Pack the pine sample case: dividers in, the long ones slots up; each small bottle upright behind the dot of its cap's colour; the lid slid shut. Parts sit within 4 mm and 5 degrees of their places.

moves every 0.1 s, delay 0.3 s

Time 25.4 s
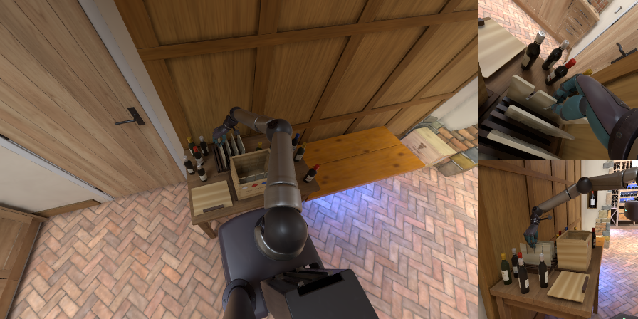C557 R474705414500600500404500473001t515539624i524555625m507555625r490540558l478541553e541618356

R501430498499491500500t501512496i499495498m500494497
R503434496499484500500t501511496r500501499
R506439494500479500500r500502499
R510444490500476500500i498495498
R515448487500475500500
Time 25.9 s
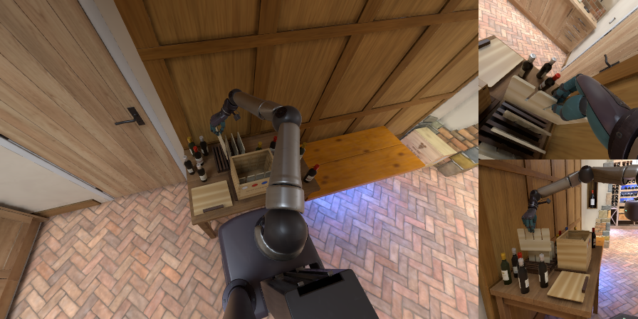C557 R474678414500600500405500468001t515539624i524554625m507555625r490542556l478541551e544601355

R521454482499475500500
R527460477499475500500
R533468472499475500500
R537477469500474500500
R540486466500474499500
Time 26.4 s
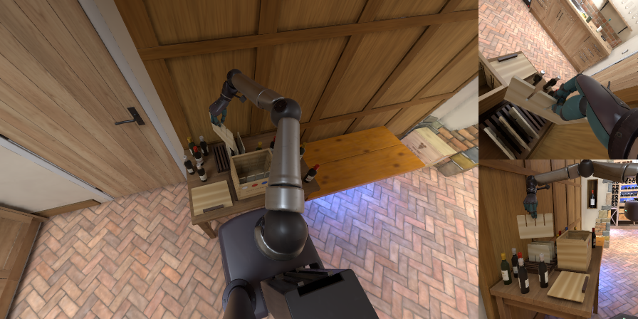C557 R479657409500600500421500439001t515539624i523554625m507555625r490543556l478541551e541593353

R541493465500474499500e528486490
R541499465499475499500e529489489
R541504465499475500500
R541507465499475500500
R541508465499475500500
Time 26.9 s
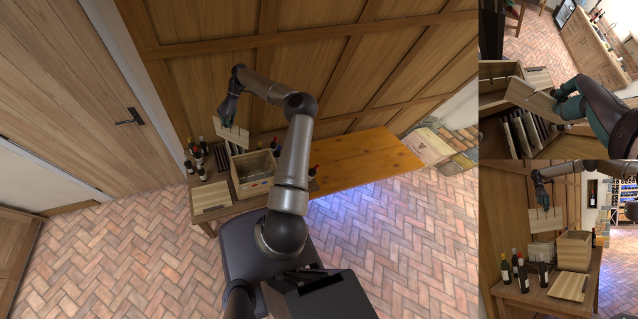C557 R493650398500600501446501416001t515539624i523554625m507555625r490543556l478541551e550585349

R542509465500474500500
R542509464500475500500
R541509465499478500500
R537508467499482499500
R530507473499488499500
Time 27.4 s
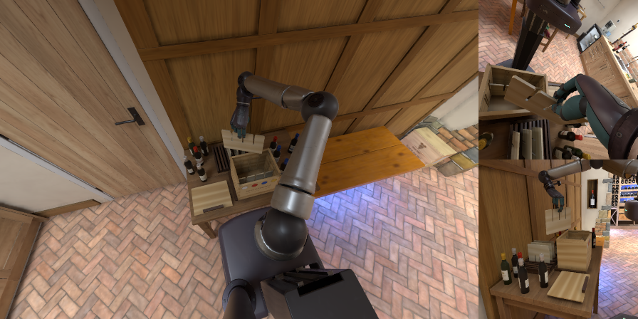C557 R509653384500600500478500402001t515539624i523554625m507555625r490543556l478541551e561581344

R522505480500493500500
R513503488
R507501493500499500500
hold
hold
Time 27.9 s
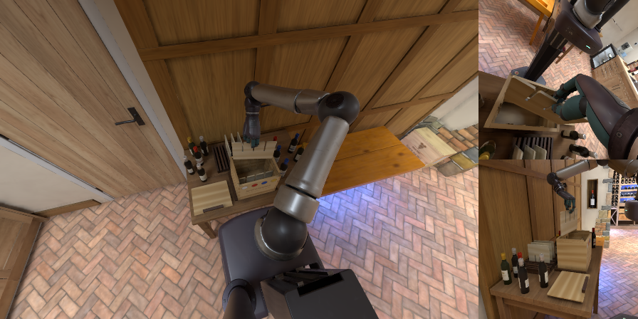C557 R521657374500600500498500400001t515539624i523554625m507555625r490543556l478541551e570576338

R500499499
hold
R500500499
R500506500498501501500
R500514500496502501500
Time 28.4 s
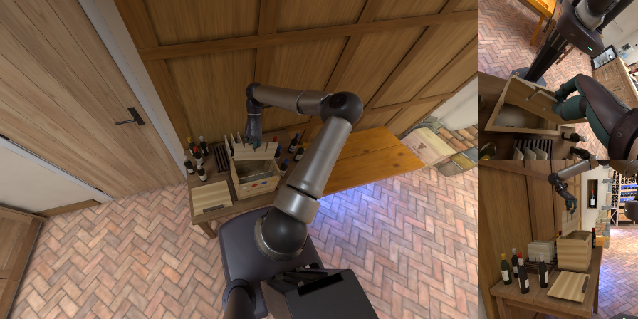C557 R523657373500600500498500400001t515539624i523554625m507555625r490543556l478541551e571576337

R500522500496501501500
R500527499
R500522499499498501500
R500514499500496500500
R500505499500491500500e496507505
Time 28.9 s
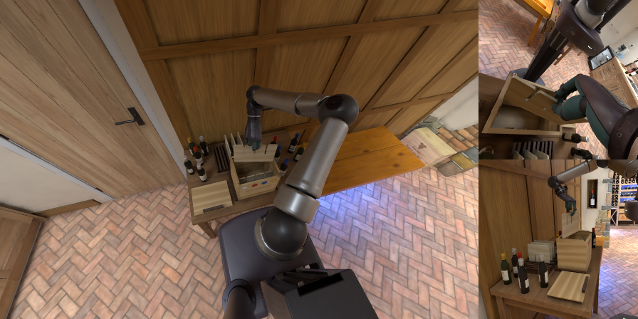C557 R522661373499600496497496400001t515539624i523554625m507555625r490543556l478541551e571579338

R500500499500486500500
R500498499500482500500
R500497499500482500500
R500498499500486500500
R500498499
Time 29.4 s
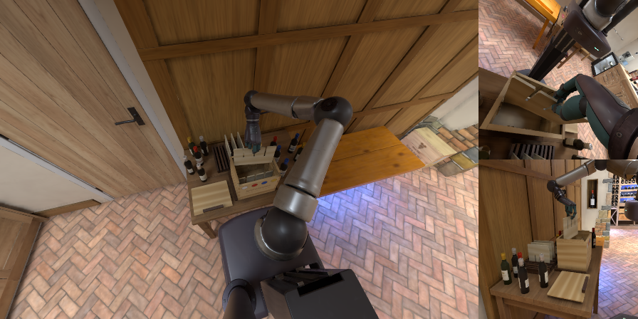C557 R523666373499600496507496400001t515539624i523554625m507555625r490543556l478541551e570582341

hold
hold
hold
R500502498t501510497i500496499m499494497
R500506498499500499500
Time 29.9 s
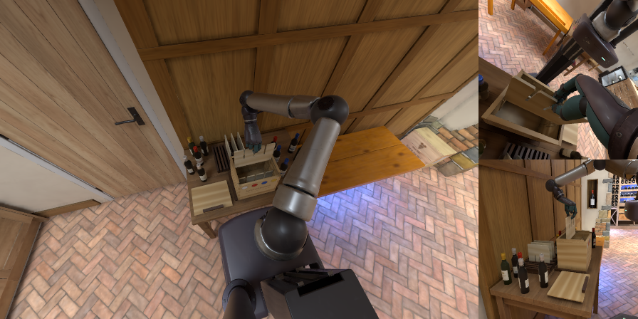C557 R523665373500600495522496403001t515539624i523554625m507555625r490543556l478541551e568582342

R500511498
R500513498
R500510499500500500500
hold
hold
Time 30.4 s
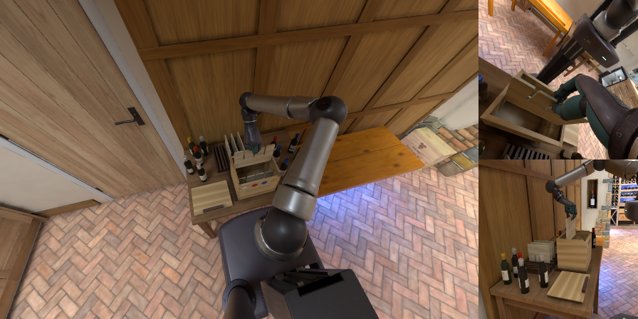C557 R522668373500600495522495403001t515539624i524554626m506555625r490543556l478541551e567583342

hold
hold
R500510499
R500522499
R500538499
R500547499501500500500e498529511
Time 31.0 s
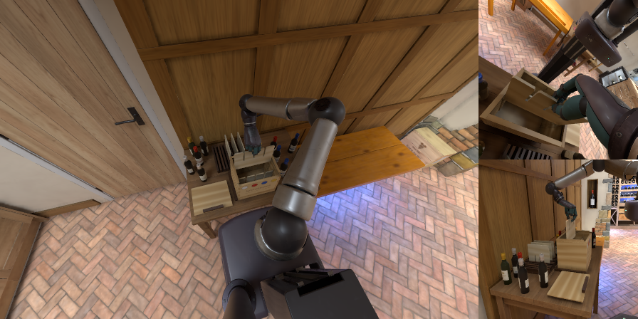C557 R522670373500600495522495403001t515539624i524554626m506555625r490543556l478541551e567584343

R501554498502499500500e499533511
R500556498
R500557498502498501500
R500556499502499501500
R500551499502499501500
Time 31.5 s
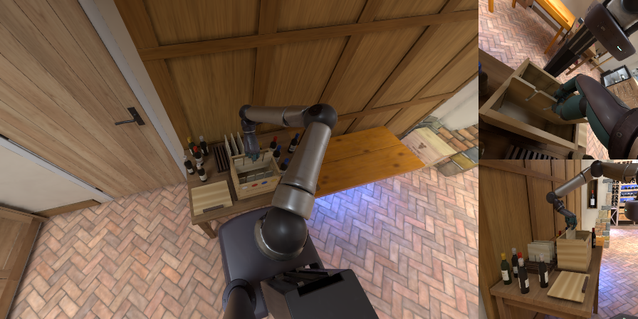C557 R523686373500600495523495403001t515539624i524554626m506555625r490543556l478541551e567593346

R500544499
R501534499
R501525499
R500515499
R500507499
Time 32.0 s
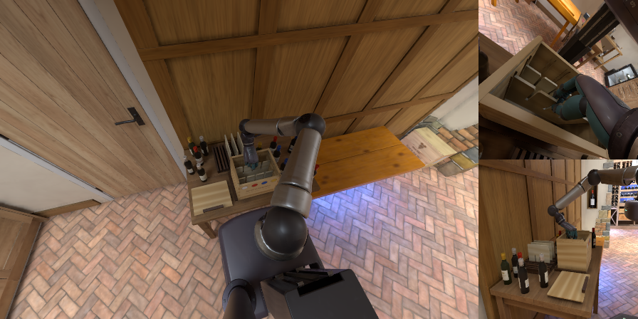C557 R522707373500600497524497403001t515539624i524555626m506555625r490543556l478541551e564605350

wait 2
R500500500t501508497m500496498
R500499501t500503499i500499499m500499499
Rt500499500i500501500m500501500e501504500
Rt500497500i500503500m500503500
Rt500495500i500504500m500504500
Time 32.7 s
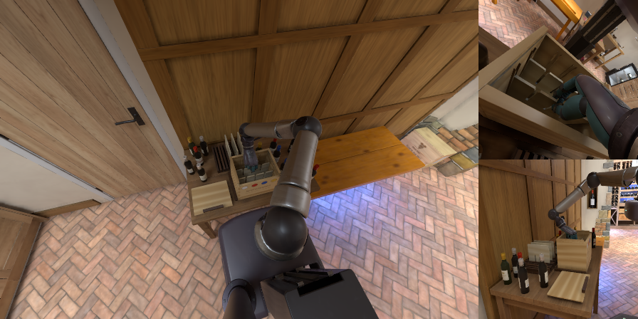C557 R523712373499600498524498403001t515539624i524554626m506555625r490543556l478541551e563609351

Ri500504500
Ri500504500
Rr500499502l501498503
R500497499t500495500i499505500m500505500r500498506l501498505
R500484500r500498504l500499504
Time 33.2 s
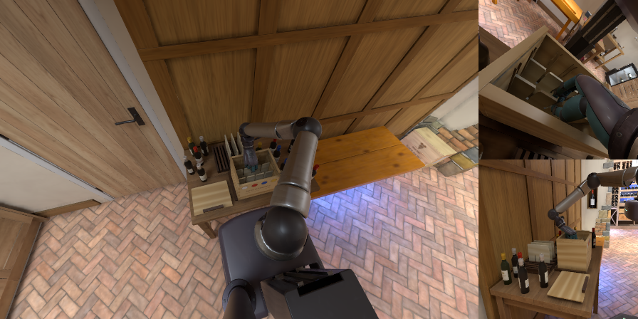C557 R522712373499600497524498403010t515534624i525559626m506560625r490543556l478541551e564610351

R499467501r500498506l500499502
R499448502r500499505l500500502
R499438503500501500500e506464492
R495441506500505500500
R491452510500510500500r500500501l500500502
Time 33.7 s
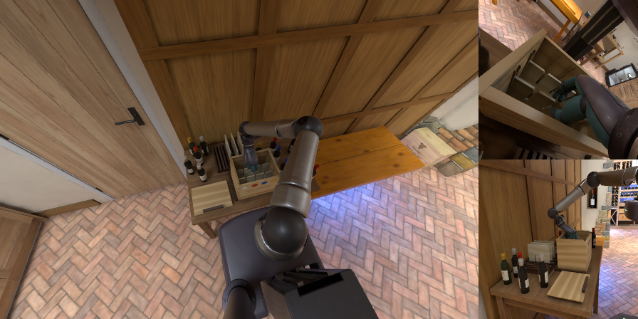C557 R522708373499600498524498403020t515529624i524565626m506565625r490541561l478539555e564608350

R485468515500516500500
R482481520500520500500
R480491522500523500500l501500501
R479498523500525500500
R479502523500525500500
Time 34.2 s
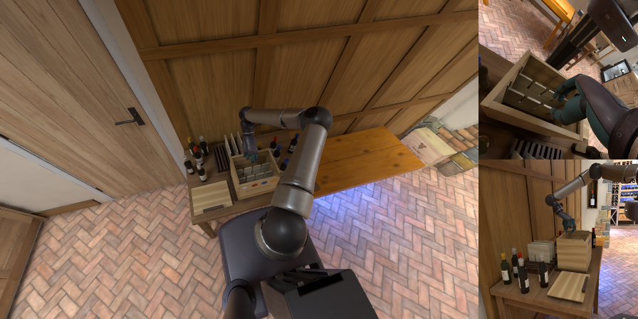C557 R520688377499600498515498401021t515529624i524565626m506565625r490540566l478539558e565596348

R478505523501525500500
R479507522501525500500
R479508522501526500500
R479509522501526500500
R479509522501526500500e493518505
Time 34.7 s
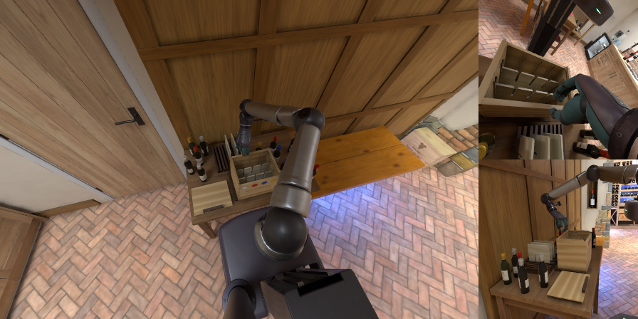C557 R512686386499600498483498401021t515529624i524565626m506565625r490540566l479539559e561600350

R479510522500525500500
R479510522500525500500
R479510522501525500500
R480510522501525500500
R480511521501525500500
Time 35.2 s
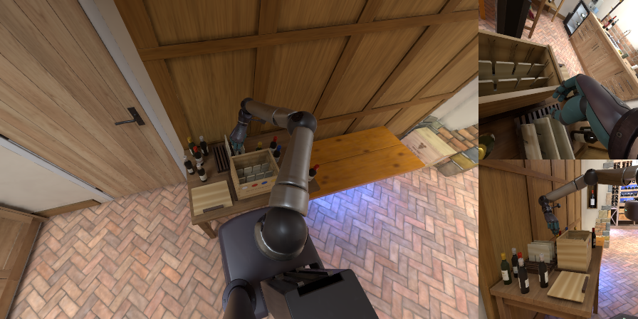C557 R504690395499600499450499413021t515529624i524565626m506565625r490540566l479539559e558606352

R480511521501526500500
R480511522501526500500
R480511522500526500500
R480512522500525500500
R479512522500524500500
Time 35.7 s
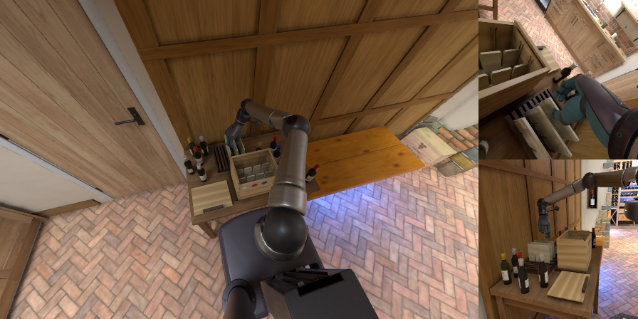C557 R495695404499600499424499435021t515529624i524565626m506565625r490540566l479539559e554611354

R481516520501521499500
R484519517501516499500
R489516511501510500500
R494510506
hold
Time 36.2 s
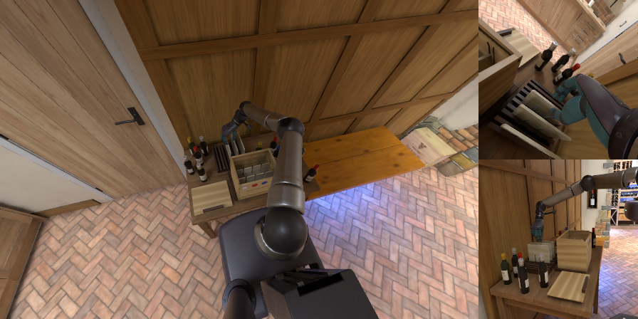C557 R487700413500600499407500464021t515529624i524565626m506565625r490540566l479539559e550615355

hold
hold
R500499499
R500500499t500504500i500494500m500495500
R500508499
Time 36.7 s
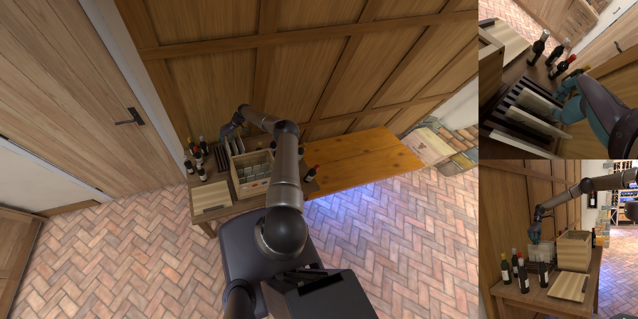C557 R484704417500600500404500473021t515529624i524565626m506565625r490540566l479539559e547618355

R500516499t500504500i500494499m500495500
R501520499t500504500i500494499m500495500
R501519499i500495500m500495500
R501512499t500503500m500495500
Rt500504500i500496500m500495500
R500502499t500504500i500495500m500495500
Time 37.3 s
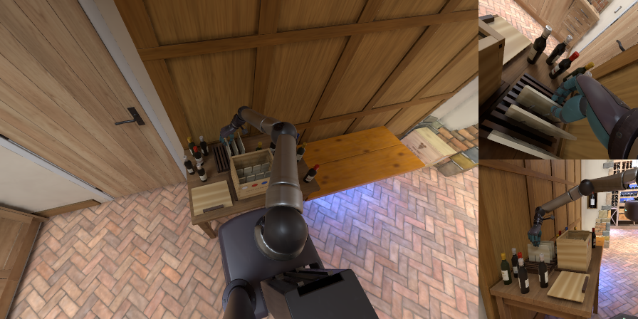C557 R484709417500600500404500473008t515534624i524557625m506558625r490540566l479539559e546621355

Rt500503499i499498499m500499499
Rt501508497i499497498m499498498r500500498l500500499
Rt501513495i498496497m499496497r500500497l500500497
Rt501511496
Rt501511497i499494498m500494498r500500497l501500497
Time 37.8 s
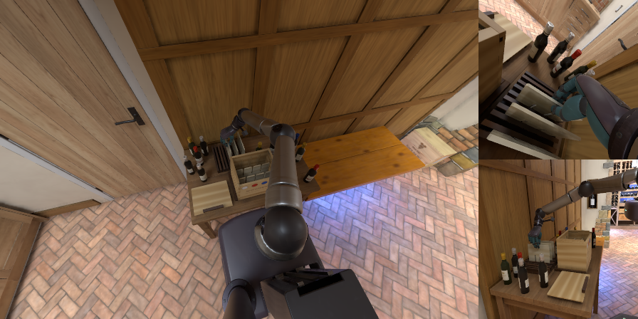C557 R484711417500600500404500473003t515535625i524553626m507554625r490540566l479539559e545623356

R501498499r500500497l501501498
R501490499l501501498
R501479499r500500497l500500498
R500462499
R500448499500499500500m499495497r500501497l500500498e510470499
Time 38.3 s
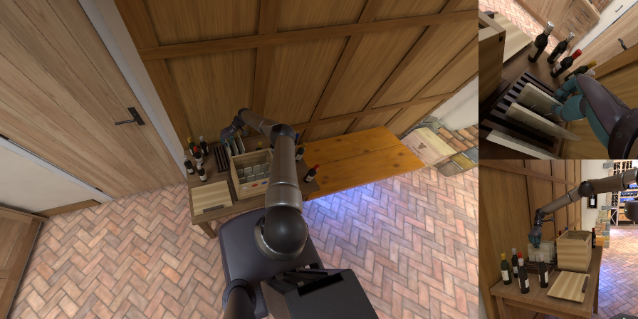C557 R484711417500600500404500473002t515537624i524554625m506554625r491540561l479540555e545623355

R500436499500498500500
R501430498500496500500
R502427497500495500500r499501499l500501499
R504426495500494500500
R509428491500493500500
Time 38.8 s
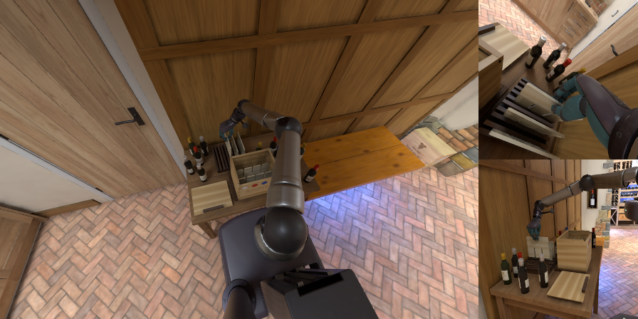C557 R484695417500600500404500471002t515537624i524554625m506554625r491541558l479540552e549614355

R516431485499493500500r500501499l500501499
R525437477499493500500
R534446469499493500500e534463479
R543459462500493500500e544466473
R549471456500493500500e548470469
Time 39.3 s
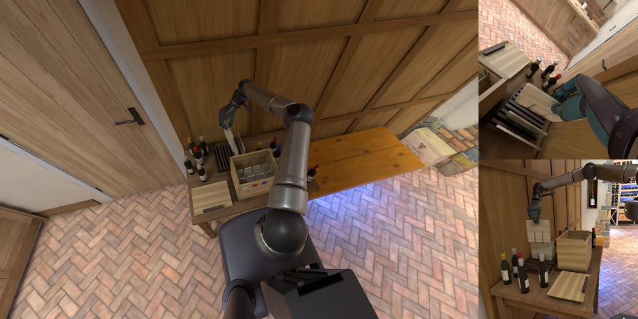C557 R488667414500600500407500463002t515537624i524554625m506554625r490542556l478541551e552597352

R552484453500493500500e549475466
R554493451499493500500e548480464
R554501451499493500500e546484463
R555504450499493500500e543487462
R554506450499493500500e540488460
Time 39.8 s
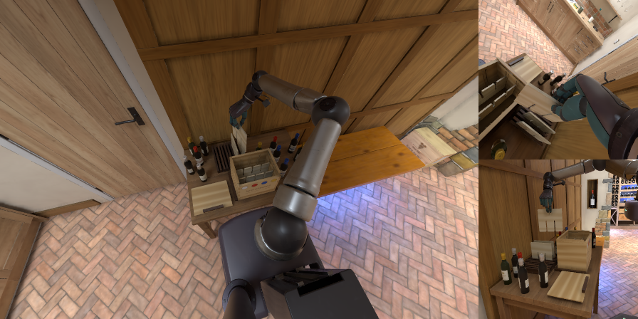C557 R504653399500600501411500455002t515537624i524554625m506554625r490542556l478542551e569583342

R554507451499494500500e537490459
R550506454500495500500e533491461
R544506459500496500500
R534504468
R524503477
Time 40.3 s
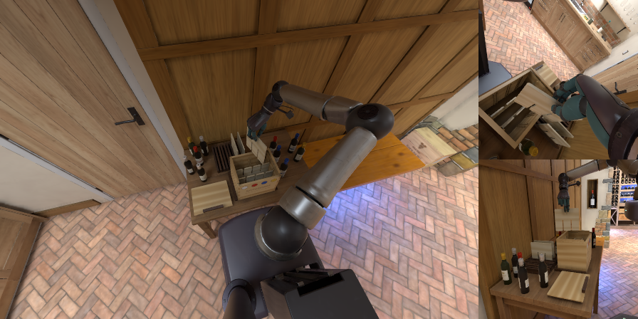C557 R526655380500600500415500447002t515537624i524554625m506554625r490542556l478542551e586577326

R513501487499499499500
R506500493
hold
hold
hold
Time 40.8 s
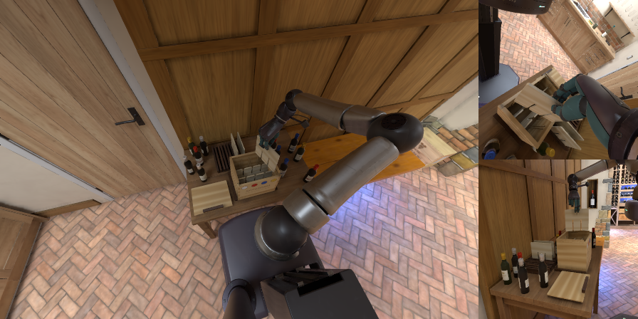C557 R537657370500600500417500444002t515537624i524554625m506554625r490542556l478542551e594575315

R499507498501500501500
R499515499
R499524499
R499527499
R499522499501503500500
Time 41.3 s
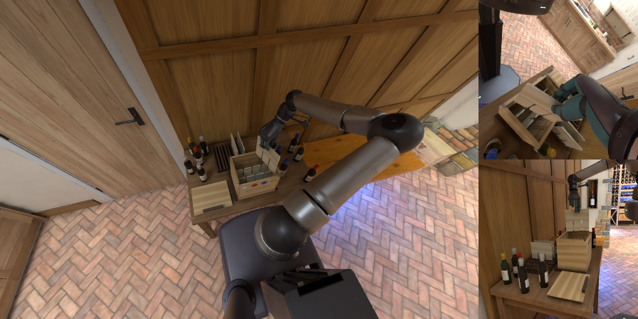C557 R537658370500600500417500444002t515537624i524554625m506554625r490542556l478542551e594574314

R499514498501506500500
R499505498501513500500
R500500499500519500500
R500497499500523500500
R500497499500523500500
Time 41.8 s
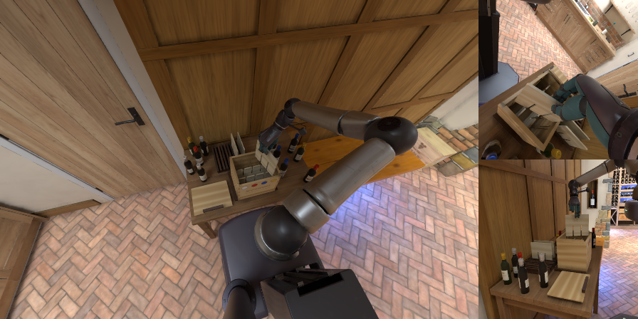C557 R537666370499600501415500447002t515537624i524554625m506554625r490542556l478542551e596579316

R500498499500517500500
R500499499500510500500
hold
R499499499
hold
